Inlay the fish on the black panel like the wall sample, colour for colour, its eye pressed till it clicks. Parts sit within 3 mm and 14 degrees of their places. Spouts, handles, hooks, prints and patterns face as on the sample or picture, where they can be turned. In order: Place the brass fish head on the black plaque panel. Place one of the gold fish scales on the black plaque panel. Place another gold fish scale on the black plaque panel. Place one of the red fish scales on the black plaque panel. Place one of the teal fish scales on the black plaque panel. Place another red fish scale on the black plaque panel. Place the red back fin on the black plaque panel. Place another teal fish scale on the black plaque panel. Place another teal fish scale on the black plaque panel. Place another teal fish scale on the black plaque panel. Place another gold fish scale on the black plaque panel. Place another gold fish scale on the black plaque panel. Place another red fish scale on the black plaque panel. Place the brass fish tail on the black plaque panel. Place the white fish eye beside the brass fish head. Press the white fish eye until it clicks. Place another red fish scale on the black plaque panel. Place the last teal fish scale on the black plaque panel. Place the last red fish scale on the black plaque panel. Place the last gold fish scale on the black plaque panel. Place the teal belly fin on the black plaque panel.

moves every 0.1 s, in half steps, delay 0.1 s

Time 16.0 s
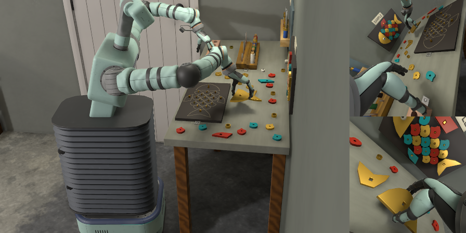C529 R561703660500600500592500461063t513503605i517578606m503579605e502651604 L528693763500600500427500568080t513510603i518411604m503410605e449646817

R472494532500464500500
R472494534500464500500
R473494535502462501500
R472494534502462501500
R472494532500464500500
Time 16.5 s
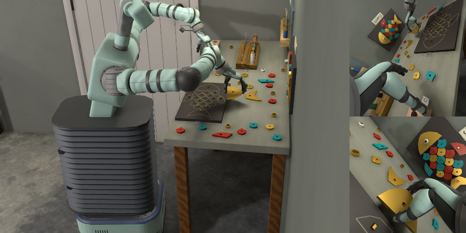C529 R554703670500600501600500496063t513503605i517578606m503579605e502654601 L528693763500600500427500568080t513510603i518411604m503410605e449646817

R472494532500464500500
R473494535502462501500
R473494535502462501500
R472494532503464499500
R472494532501464498500
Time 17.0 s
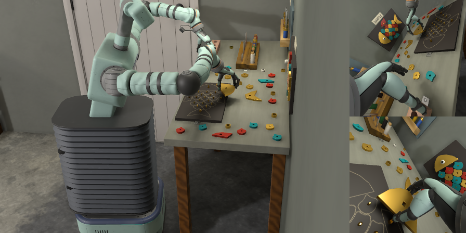C529 R547703680500600501595500531063t513503605i517578606m503579605e502658601 L528693763500600500427500568080t513510603i518411604m503410605e449646817

R472494534500462500500
R472496534502462501500
R472494534502464501500
R472494532500464500500
R474494533500464500500
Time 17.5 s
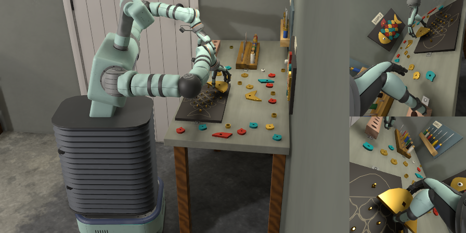C529 R540702690500600501578500563063t513503605i517578606m503579605e503662602 L528693763500600500427500568080t513510603i518411604m503410605e449646817

R473494535500462500500
R472494534502462501500t500523499i500483500m501494500
R472494532503464499500
R472494532501464498500
R474494533500462500500
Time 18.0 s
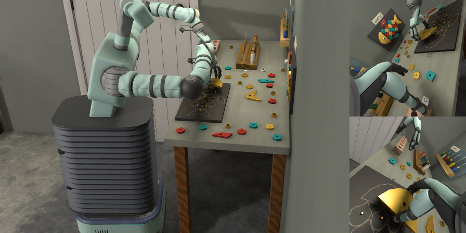C529 R532702701500600501548499588063t512503605i518578606m504579605e505666608 L528693763500600500427500568080t513510603i518411604m503410605e449646817

R478504528500464500500
R481514521500466500500
R487514512502476501500
R491508507502486501500
Rt502523499
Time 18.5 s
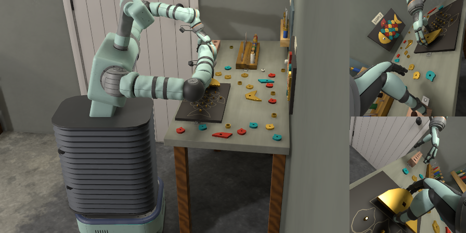C529 R529706706499600501524499597063t512503605i518578606m504579605e506671612 L528693763500600500427500568080t513510603i518411604m503410605e449646817

R496496500
hold
hold
Rt503523499
hold
R497494497
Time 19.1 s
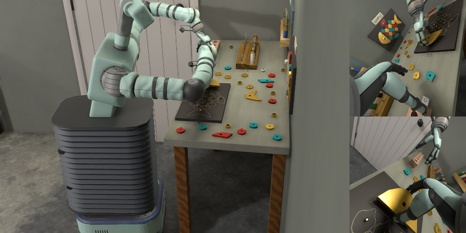C529 R528706707499600501523499597063t512503605i518578606m504579605e506672613 L528693763500600500427500568080t513510603i518411604m503410605e449646817

hold
hold
R498494499498498499500
hold
R496494499501500498500
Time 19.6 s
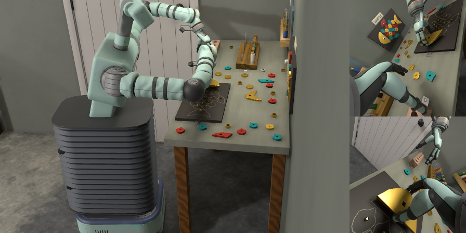C529 R528706707499600500522500598063t513503605i518578606m504579605e506672613 L528693763500600500427500568080t513510603i518411604m503410605e449646817

R497494497
hold
hold
hold
R497502497
R496508494
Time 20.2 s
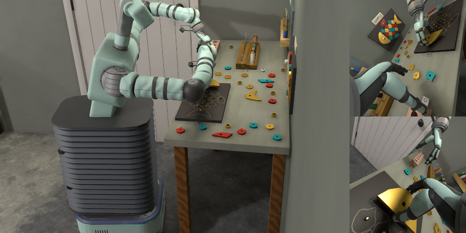C529 R528706707500600501522499598063t513503605i518578606m504579605e506672613 L528693763500600500427500568080t513510603i518411604m503410605e449646817

R498510495
R499508497
R496506499
R496506499
R496502499
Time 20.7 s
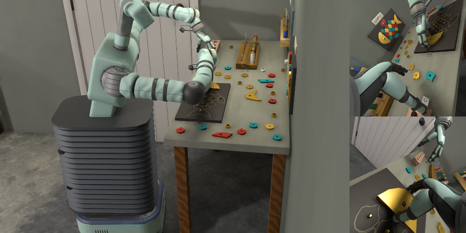C529 R528711706500600501522499598063t513503605i518578606m504579605e506675612 L528693763500600500427500568080t513510603i518411604m503410605e449646817

R498500499t501518499i498487500m500495499
R498498499t500506500i499496500m500498500
Rt500499500i500501500m500501500
R497490497t500499500i501501500m500502500
R497484497
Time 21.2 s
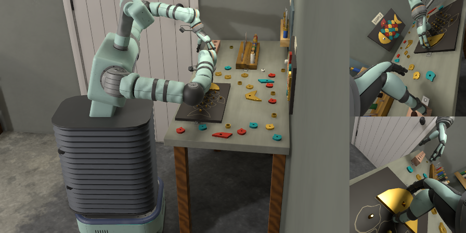C529 R528712706500600501522499598065t513501605i518579606m504579605e506675612 L528693763500600500427500568080t513510603i518411604m503410605e449646817

R499476497
R501470498m500501500
R505466498500502500500t500498500i499501500
R515468500500506500500t499500499i499499499m500497500
R533480498500512500500t499506499i499494499m500491500
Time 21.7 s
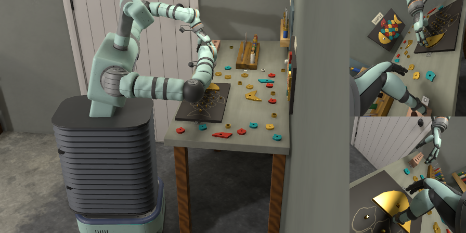C529 R529706706500600501523499597067t513500605i519579606m504581605e506671613 L528693763500600500427500568080t513510603i518411604m503410605e449646817

R552492499498518499500t500510500i500490500m500488500
R574496499498524499500t500511500i500488500m500488500
R589496498500530500500t500503500i500497500m500499500
R593498498500534500500t500511499i500493499m500498499
R595498499499534497500t500502500i500497500m500497500
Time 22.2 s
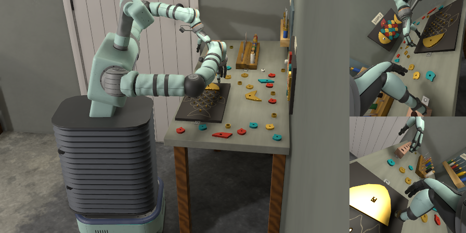C529 R546703706499600500541501591045t513510605i518568605m504568605e507669618 L528693763500600500427500568080t513510603i518411604m503410605e449646817

R595498499499534497500t500504500i500496500m500496500
R592502500499532497500t501513498i500490499m500493499
R578514498500528496500t500499500i500501500m500499500
R561526498501522496500i500503500
R541524499501514498500
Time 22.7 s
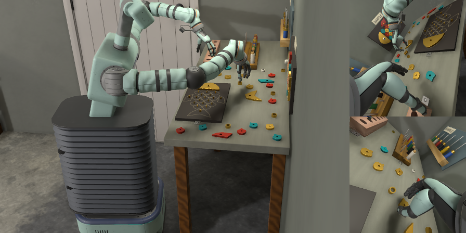C529 R571705706499600499566502575029t513521604i518560605m504563605e508667634 L528693763500600500427500568080t513510603i518411604m503410605e449646817

R522516498499510497500
R507506498
hold
hold
R497496497
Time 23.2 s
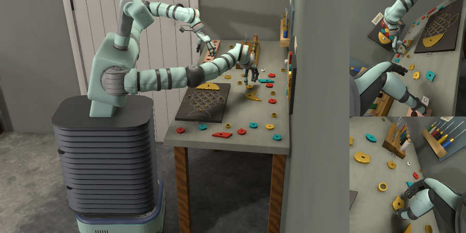C529 R578710706499600499572501570039t513514605i518565605m504565605e507669640 L528693763500600500427500568080t513510603i518411604m503410605e449646817

hold
R496496499
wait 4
R495496496
hold
R495496496
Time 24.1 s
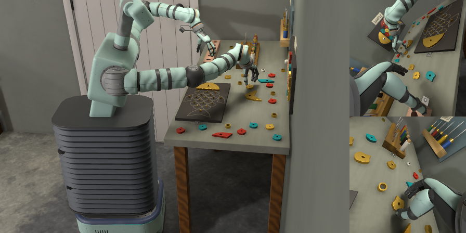C529 R578710706500600499572501570039t513514605i518565605m504565605e507669640 L528693763500600500427500568080t513510603i518411604m503410605e449646817

hold
hold
R496504499503500499500
R496514499
R494518498
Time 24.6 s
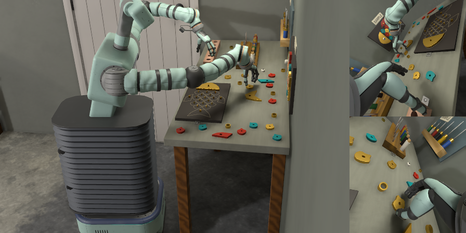C529 R578711706500600500572500570039t513514605i518565605m504565605e507670640 L528693763500600500427500568080t513510603i518411604m503410605e449646817

R494518498t500503500i500498500m500498500
R496514499t500506500i500496500m500495500
R496510499i500496500
R496504499t500505500i500496500m500495500
Rt500499500i500496500m499500500
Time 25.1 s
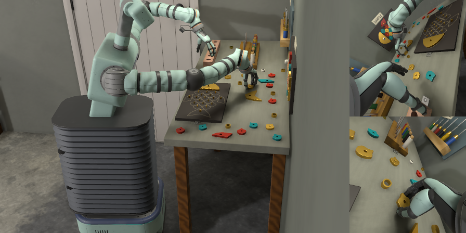C529 R578715706500600500572500570031t513517605i518561605m504561605e507672639 L528693763500600500427500568080t513510603i518411604m503410605e449646817

Rt500502500i500500501
Rt501506499i500498500m500498500
Rt501510498i500496499m501496499
hold
Rt501510498i500495499m500495499
hold
R497494497
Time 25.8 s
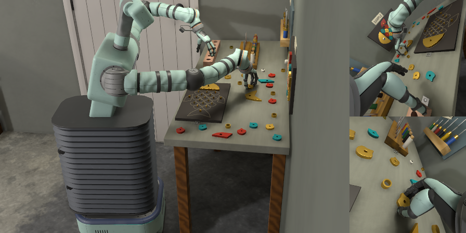C529 R578715706500600500572500570029t513519604i518559605m504561605e507673640 L528693763500600500427500568080t513510603i518411604m503410605e449645817

R497486497
R497474497
R495466496
R488460493
R479460487e504476474
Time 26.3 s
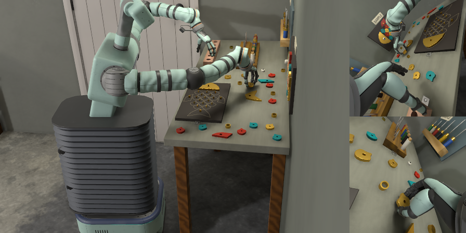C529 R578711706500600500572500570028t513519604i518559605m503561605e508670639 L528693763500600500427500568080t513510603i518411604m503410605e449646817

R465460475500504500500e505476450
R452462464500508500500e500480429
R433476452502510501500e496484412
R417490444501510503500
R412496440499512502500
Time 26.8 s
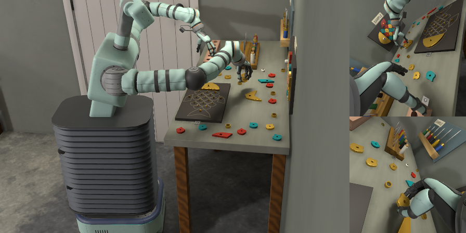C529 R567703699501600501575499566028t513519604i518559605m503561605e508664622 L528693763500600500427500568080t513510603i518411604m503410605e449645817

R412498440499512502500
R414498440499512502500
R414498440499512502500
R414498440499512504500
R416498441499512504500
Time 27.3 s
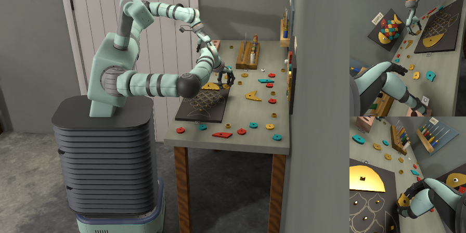C529 R544703683502600501582498557028t513519604i518559605m503561605e501660598 L528693763500600500427500568080t513510603i518411604m503410605e449645817

R427506450499510502500
R442514462499508502500
R461516474499506502500
R476514484
R488506491
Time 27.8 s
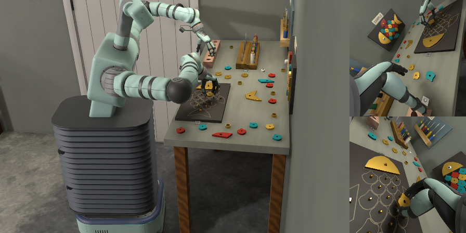C529 R526706671501600500587499549028t513519604i518559605m503561605e493658585 L528693763500600500427500568080t513510603i518411604m503410605e449645817

hold
R496498499
hold
R498496499
hold
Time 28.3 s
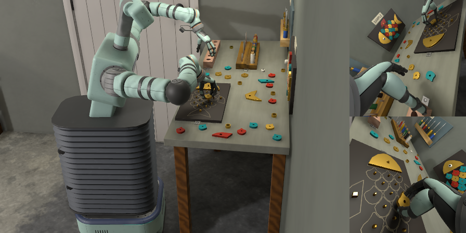C529 R525707670500600500587500549028t513519604i518559605m503561605e493658584 L528693763500600500427500568080t513510603i518411604m503410605e449645817

hold
Rt499509499i499495499
hold
hold
hold
hold
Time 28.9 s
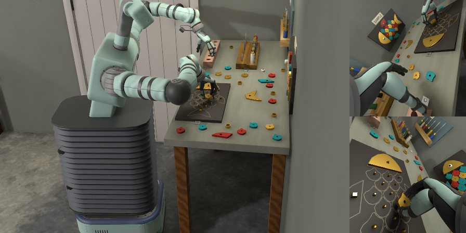C529 R525707670500600500587500549028t512519605i517559605m503561605e493658585 L528693763500600500427500568080t513510603i518411604m503410605e449645817

R498498499
R500498500
hold
Rt501510498
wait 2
R496502499
R497508501
R497508501
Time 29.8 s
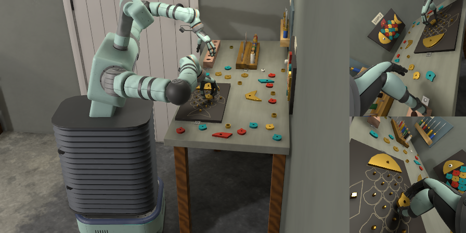C529 R525708670500600500587500549028t512519605i517559605m503561605e493659585 L528693763500600500427500568080t513510603i518411604m503410605e449645817

R498506499
R496506499
R496504499
R498502499
R499502497t500507498i500497499m501496499
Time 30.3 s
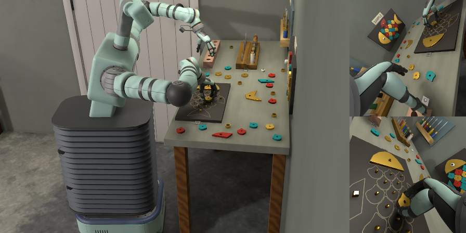C529 R525710671500600500587500549028t512519605i517559605m503561605e493660585 L528693763500600500427500568080t513510603i518411604m503410605e449645817

Rt500502500i500499500m500499500
Rt500499500i500501500m500501500
Rt500499500i500501500m500501500
Rt500499500i500502500m500502500
Rt500498500i500503500m500503500
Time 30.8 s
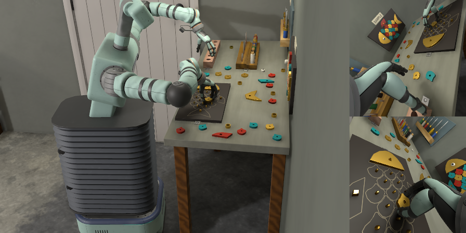C529 R525711671500600500587500549031t512517605i517560605m503562606e493661585 L528693763500600500427500568080t513510603i518411604m503410605e449645817

Rt500497500i500503500m500503500
Rm500501500
Rt501498500
Ri500501500
R498496499t501500499
R498492499
R498486499
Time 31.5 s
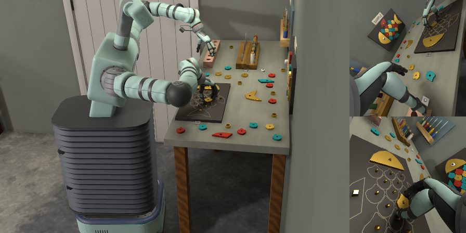C529 R525711671500600500587500549037t513514604i517564605m503564606e493661585 L528693763500600500427500568080t513510603i518411604m503410605e449645817

R498478499
R499470497500502500500
R503468493
R510472485500504500500t500499500i500501500m500501499
R524484473500506500500
